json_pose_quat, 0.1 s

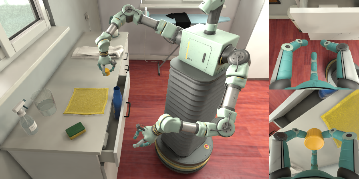R 500 -453 993, 2 -2 -100, 98 -22 3, 43, tips 0 -30 133, 26 15 133, -25 15 133. L 627 67 842, 48 -43 -77, -29 -90 32, 42, tips 0 29 147, 25 -14 146, -25 -15 147. Camera 979 523 1724, -46 -61 -64, -79 62 -2
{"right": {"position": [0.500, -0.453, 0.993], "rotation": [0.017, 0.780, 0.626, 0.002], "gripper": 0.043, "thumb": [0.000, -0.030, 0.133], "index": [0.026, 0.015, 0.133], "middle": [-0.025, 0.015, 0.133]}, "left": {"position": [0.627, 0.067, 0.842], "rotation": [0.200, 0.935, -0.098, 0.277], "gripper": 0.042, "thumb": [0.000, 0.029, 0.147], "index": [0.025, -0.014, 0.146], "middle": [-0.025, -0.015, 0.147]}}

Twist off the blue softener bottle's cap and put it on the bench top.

{"right": {"position": [0.494, -0.495, 0.971], "rotation": [0.012, 0.833, 0.553, 0.003], "gripper": 0.029, "thumb": [0.000, -0.023, 0.131], "index": [0.012, 0.006, 0.125], "middle": [-0.014, 0.012, 0.129]}, "left": {"position": [0.623, 0.070, 0.843], "rotation": [0.201, 0.935, -0.098, 0.276], "index": [0.025, -0.014, 0.147]}}
